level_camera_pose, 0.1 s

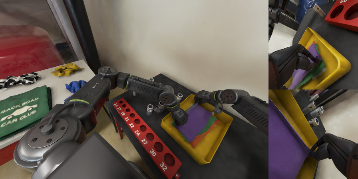R 419 466 369, 27 94 21, -61 0 79, 0, tips 13 33 104, 14 46 105, 6 38 54, -8 35 49, -19 35 44. L 239 482 233, 21 96 16, -61 1 79, 0, tips 11 -34 104, 14 -45 105, 6 -38 55, -8 -35 48, -18 -34 44. Base. Head 36 44. Camera 522, 0 69 72, 100 0 0
R605617342527594521439500579000t500500500i500500500m500500500r500500500l500500500 L560621308521596516439501579000t500500500i500500500m500500500r500500500l500500500 B500500500 E500500

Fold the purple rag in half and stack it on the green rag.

R604617343t500503499i500496499m500500501r500500501l501500501 L559621309521596516439500579000t502495498i501505498m500501501r500500501
